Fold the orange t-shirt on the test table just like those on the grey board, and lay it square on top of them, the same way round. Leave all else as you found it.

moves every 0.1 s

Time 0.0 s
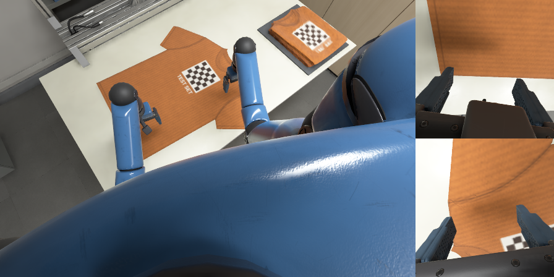C571 R535694381500600500408500461094e543643302 L441682327500600500592500539094e446646250 E477571

hold
E498490
E493465
E486437
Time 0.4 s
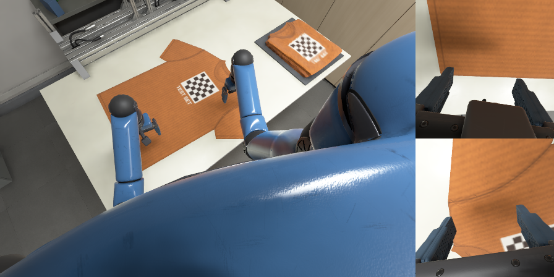C566 R532695380500600500408500460094e542644301 L439683324500600500592500540094e445647248 E476567

E482419
E483423
E489447
hold
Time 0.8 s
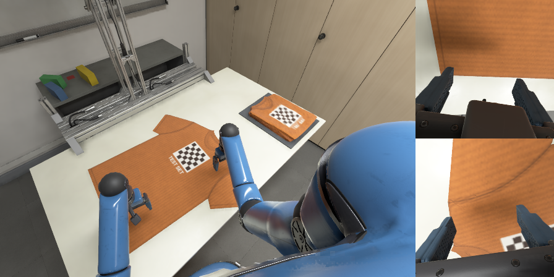C549 R523700377500600500411500454094e538649299 L433688315500600500589500546094e445652239 E472549

hold
hold
hold
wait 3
B503494503
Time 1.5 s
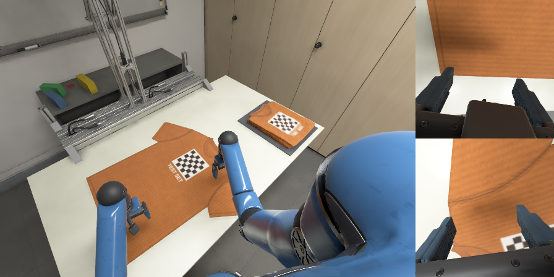C548 R522700377500600500412500453094e537649298 L433688314500600500588500547094e445652238 E472548

B509484508
B515472514
B520462519
B524454522
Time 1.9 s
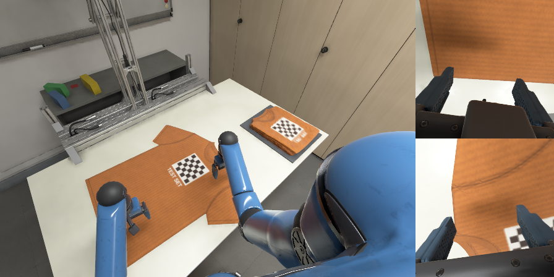C547 R522700377500600500412500453094e538649300 L434688315500600500588500547094e446652240 E472548

B528449525
B529448526
B528450526
B525454524
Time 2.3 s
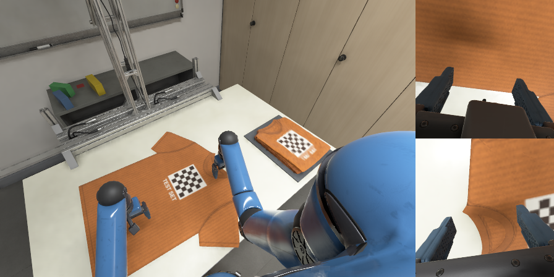C548 R522700376500600500412500453094e537649298 L433688314500600500588500547094e444652238 E472548

B521461521
B516470516
B511481510
B505492504
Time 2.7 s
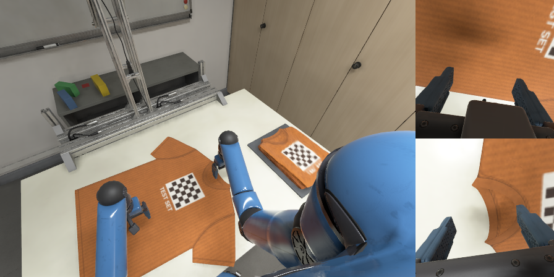C548 R521701376500600500412500453094e536649297 L433688313500600500588500547094e444652237 E472548

hold
hold
hold
hold
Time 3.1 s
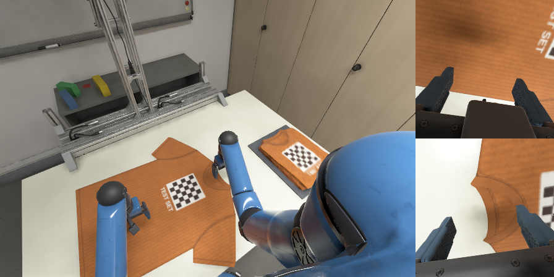C547 R522700377500600500412500453094e538649299 L433688314500600500588500547094e445652239 E472548

hold
hold
hold
hold
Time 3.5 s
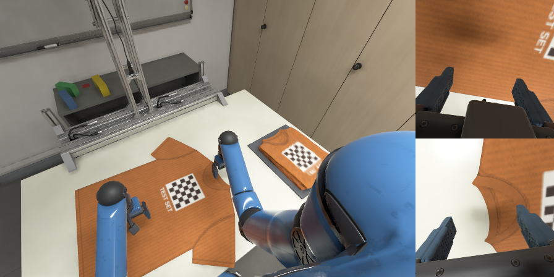C548 R522700376500600500412500453094e537649298 L433688314500600500588500547094e445652238 E472548

R497496503500496500500 L491499502500504500500
R494493508500491500497 L483498505500508500497
R492492511500489500500 L479498507500510500500
R491492511500488500495 L478498508500512500496
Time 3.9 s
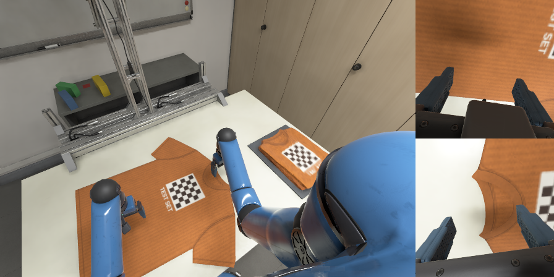C548 R520698380500600500417500444093e536648302 L427687316500600500593500537094e443651241 E472548

R491490511500487500506 L476497508500513500506
R491488511500487500500 L474495508500513500504
R490488512500486500500 L473494508500514501500
R490488513500485500496 L473494509500515501500
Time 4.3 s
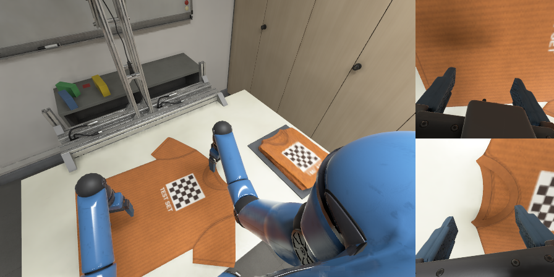C548 R516693385500600500431500428089e534645308 L416686320500600500599500517088e439649247 E472548

R489486514500484500500 L472493510501515500500
R489485514500483500494 L470492510501516500496
R489485514500483500504 L469491510500516500500
R489484514500483500500 L469490510500517501497
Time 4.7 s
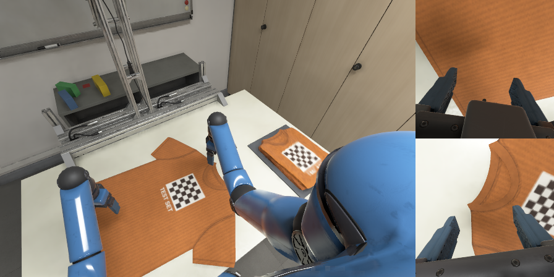C548 R511687391500600500452500412083e531640315 L402682324501600500600499493084e432646254 E472548

R488483514500482500500 L470490510500517501500
R488483514501482500495 L470489510500517500500
R489483514501483500500 L469489510500517500500
R489482514500483500492 L470488510500518501495
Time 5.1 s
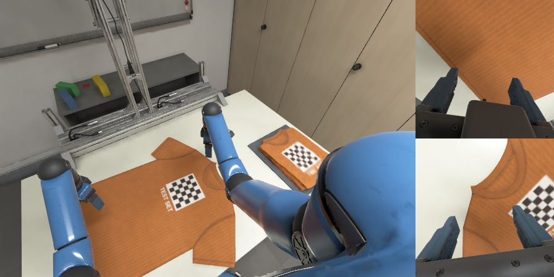C548 R505680397500600500477501403083e527635322 L389678329501600500594499466081e424640261 E472548

R489482514500483500500 L471487510500518501500
R489482513500484500500 L471486510501517500497
R490481513500484500500 L472485510501516500500
R490481513500484500495 L473484509500516501500
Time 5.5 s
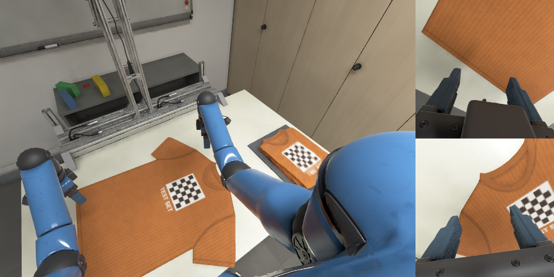C548 R501672404501600500503500400075e524628329 L376672334501600500582500442073e416632268 E472548

R491482512500485500500 L475483508500516501500
R492482511500486500500 L477483508500515500496
R492483510500487500500 L478483508500514500500
R492484510500487501496 L479483507500513500500
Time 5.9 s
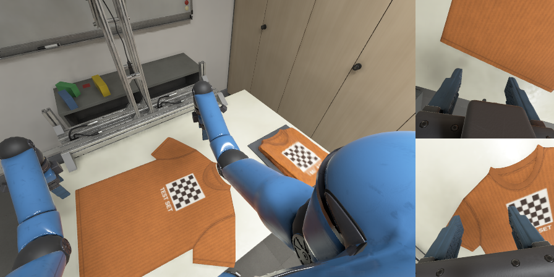C548 R497664409501600500525500403070e521621334 L365665337501600500566500425069e409623273 E472548

R492484509500488501500 L480483507501512500500
R493485508500489500500 L482484507501512501496
R494486507500490500500 L484485505500511501500
R495488506501491500500 L486487504500509500500
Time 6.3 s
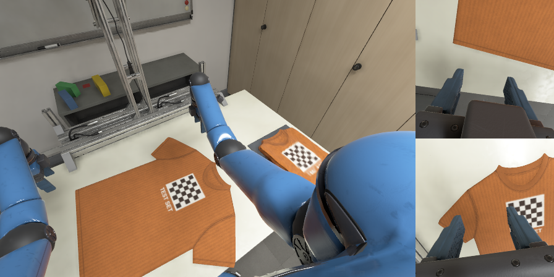C548 R494657413500600500542500409066e519615339 L357658340500600500550500414065e403615277 E472548

R497493504 L492492503500505500500
R499498501500499500503
hold
R501499500
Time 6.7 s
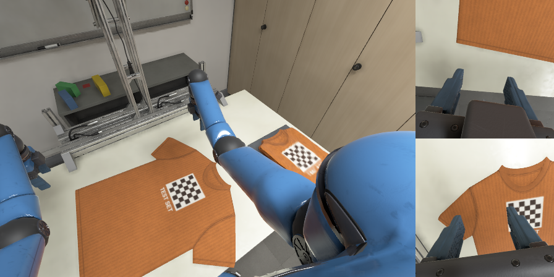C548 R493656414500600500546500411066e518613339 L354656341500600500547500411065e402612278 E472548

hold
R500499500500500500496
hold
hold
R500501499500500500506 L500501499
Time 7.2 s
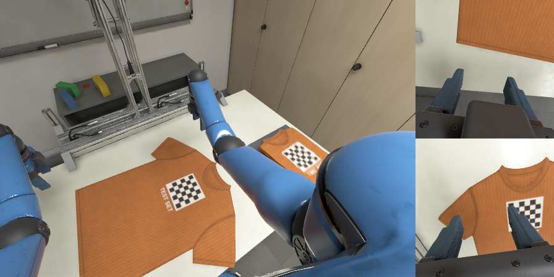C548 R493655414500600500546500411069e518613340 L355656341500600500547500412065e402612278 E472548

R500505499e500506500 L500505499e500506500
R500510500e500511500 L500510500e500511500
R500515500e500516500 L500515500e500516500
R500520500e500519500 L500519500e500519500
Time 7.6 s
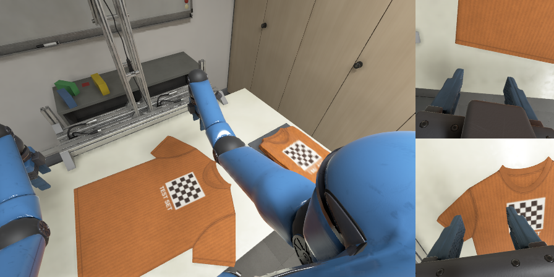C548 R493656414500600500546500411065e518613340 L354656341500600500547500412065e402612278 E472548

R501525500e501522499 L500524500e501522499
R501525500e500522499 L500525500e500522499
R500522500e500521500 L501523500e500521500
R500520500e500521500 L500520500e500521500
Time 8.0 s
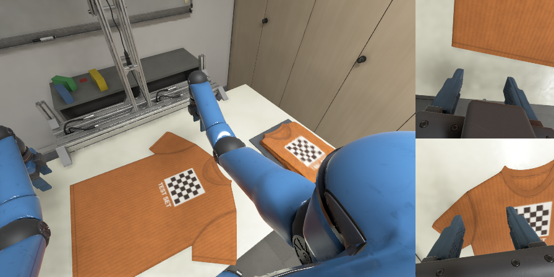C548 R493657414500600500546500411065e518613339 L355658341500600500547500412065e402613278 E472548

R500519499e500521500 L500519500e500521500
R500520499e500521500 L500520500e500521500
R500520500e500520500 L500520500e500521500
R500520500e500520500 L500520500e500521500
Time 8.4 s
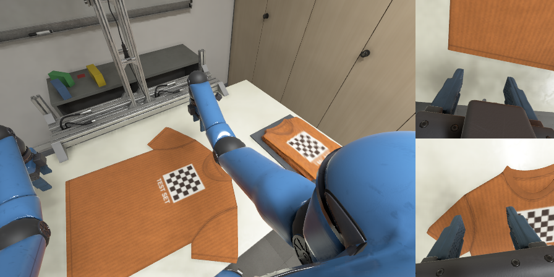C548 R493657414500600500546500411065e518613339 L355657341500600500547500412065e402613278 E472548

R500520500e500521500 L500520499e500521499
R500520500e500521500 L500520499e500521499
R500520500e500521500 L500520500e500521500
R500520500e500521500 L500520500e500521500
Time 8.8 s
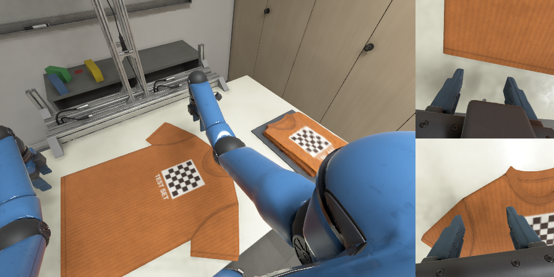C548 R493657414500600500546500411065e518613339 L354657341500600500547500412065e402613278 E472548

R500521499e500521500 L501521500e500521500
R501520499e500521500 L501520500e500521500
R501520500e500521500 L500520500e500521500
R500520500e500521500 L500520500e500521500
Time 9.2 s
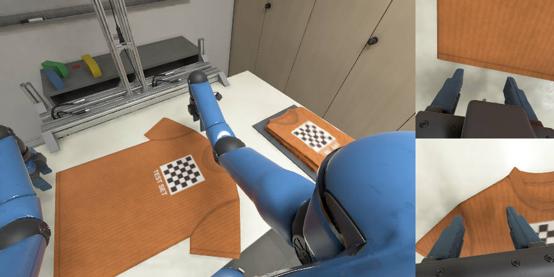C548 R493657414500600500546500411065e518613339 L355657341500600500547500412065e402613278 E472548

R500518500e500520500 L500518499e500521500
R500513500e500519501 L500513499e500519500
R500508500e500512501 L500508500e499512500
L500503500
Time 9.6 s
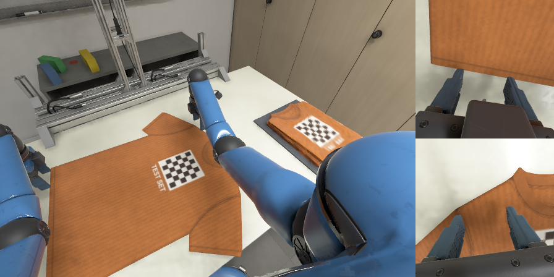C548 R493655414500600500546500411065e518613339 L355655341500600500547500412065e402612278 E472548

hold
hold
hold
hold
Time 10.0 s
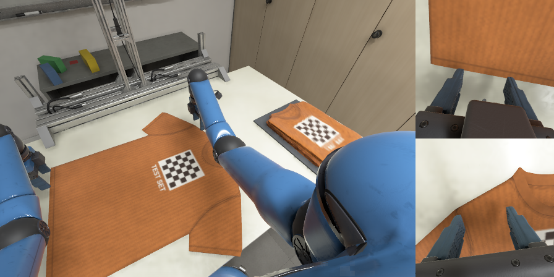C548 R493655414500600500546500411065e518613340 L354656341500600500547500412065e402612278 E472548

E503499
E521497
E550494
E579492
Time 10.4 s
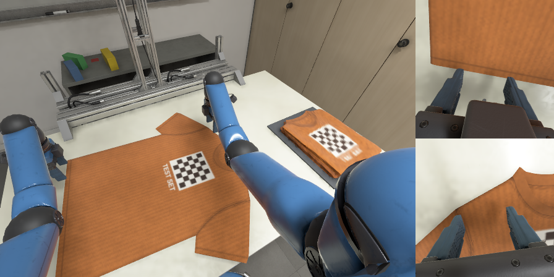C547 R516656413500600500535500406065e532613337 L369656358500600500535500406065e408613290 E479547

E593490
E585491
E558494
hold
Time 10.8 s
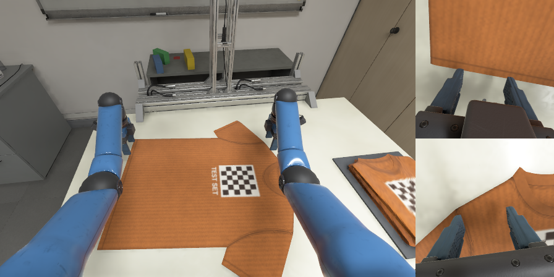C545 R575656398500600500502500400065e565614320 L419657394500600500502500400065e433613317 E499545

hold
hold
hold
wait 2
R500505498 L500504499
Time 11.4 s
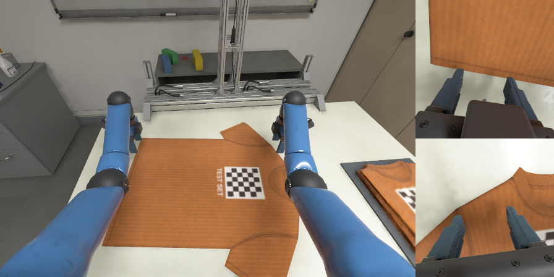C545 R579656396500600500499500400065e567614319 L423657396500600500500500400065e435613319 E500545

R500510497 L500509499
R499513497 L499513498
R499514496 L499514498
R499515495 L499515498
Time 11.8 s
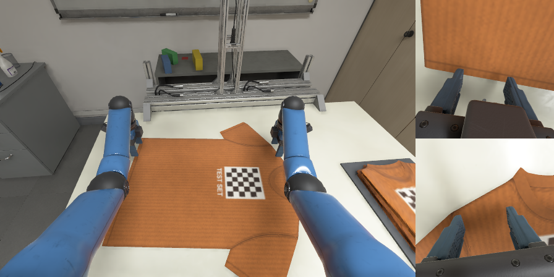C545 R579662395500600500499500400065e567617317 L423662396500600500500500400065e435615318 E500545

R500515496 L499514498
R500513497 L499513498
R499511497 L499511498
R499506498
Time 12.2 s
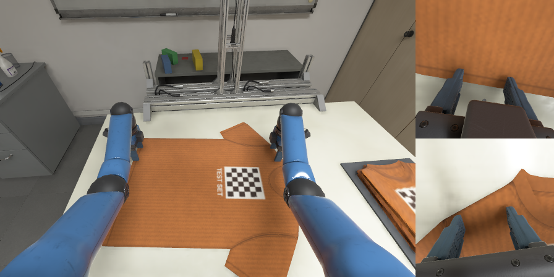C545 R579668393500600500499500400065e567619315 L422668395500600500500500400065e435617316 E500545

L500501500
hold
hold
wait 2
R500501500
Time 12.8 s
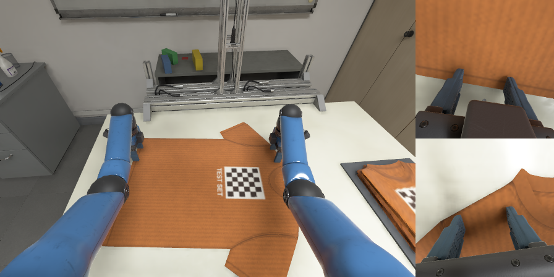C545 R578669393500600500499500400065e566620314 L422668395500600500500500400065e435617316 E500545

R500503500 L500501499
R500504500
R500504500 L500501500
R500504500 L500501500
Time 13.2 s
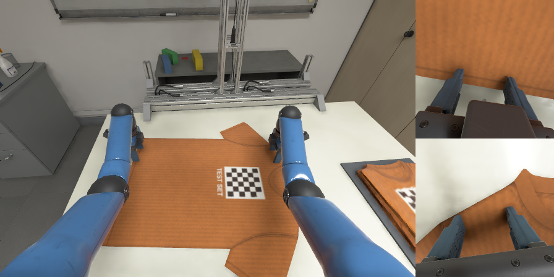C545 R578670393500600500499500400065e566620314 L422669395500600500500500400065e435617316 E500545

R500504499 L500501500
R500503499
R500504499 L500500500
L500501500
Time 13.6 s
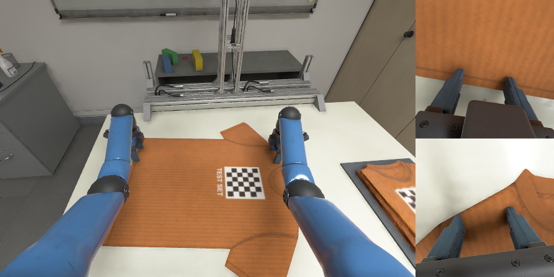C545 R579671393500600500499500400065e567620315 L422669395500600500500500400065e435617317 E500545

R500504499
hold
R500505499
L501501500
hold
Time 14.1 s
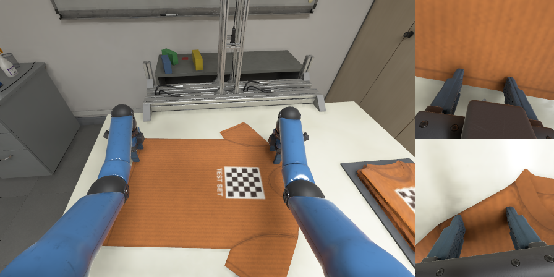C544 R579671393500600500499500400065e567620315 L423670395500600500500500400065e436617317 E500545

R500504499 L500501501
L500501501
L500501500
hold
hold
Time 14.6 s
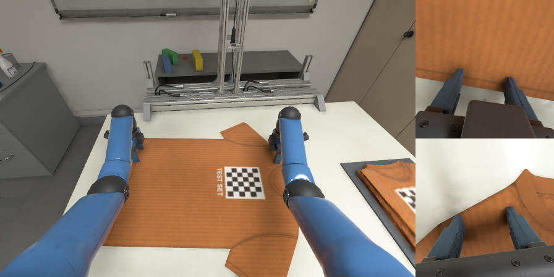C545 R579671393500600500499500400065e567620315 L422670395500600500500500400065e436617316 E500545

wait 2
L500502500
hold
L500502500
hold
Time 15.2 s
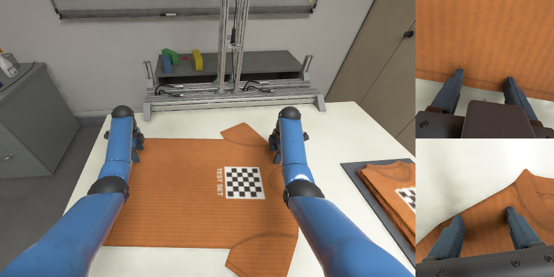C544 R579671393500600500499500400065e567620315 L422671395500600500500500400065e435617316 E500545

L501501500
L501502501
hold
L500502500500501500500
L500502500
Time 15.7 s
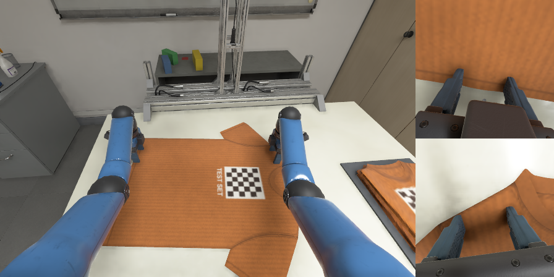C544 R579671393500600500499500400065e566620315 L422671395500600500499500400065e435617317 E500545

L500502500500500500500
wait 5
R500504500500500500494 L500502500500500500494
hold
R500505499500500500494
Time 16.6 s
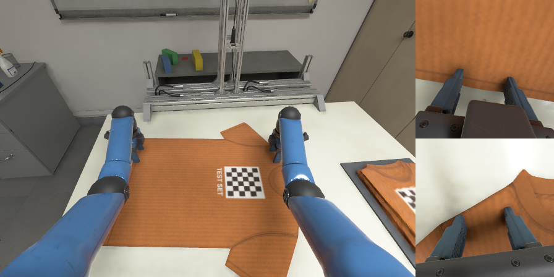C544 R579671394500600500499500400059e567620315 L422671395500600500500500400065e435617317 E500545

L500503500
hold
R500504500
R500504500500500500495 L500503501500500500495
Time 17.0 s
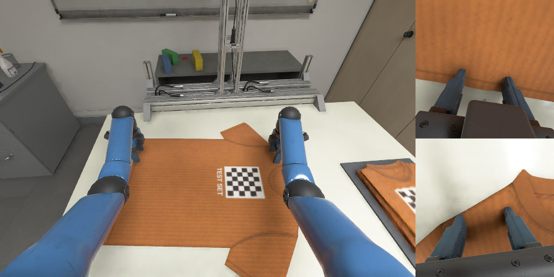C544 R578671394500600500499500400059e566620315 L422671395500600500500500400054e435617317 E500545

hold
R500505500
hold
hold
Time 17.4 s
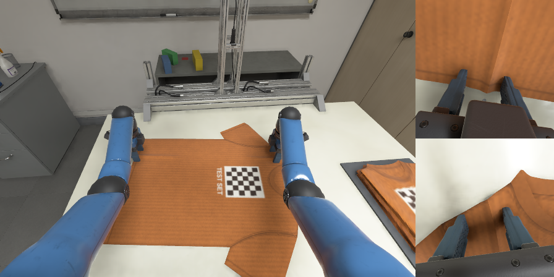C544 R579671394500600500499500400054e567620315 L422671395500600500500500400054e435617317 E500545

R500504500
R500504500500500500495 L500503500500500500495
hold
hold
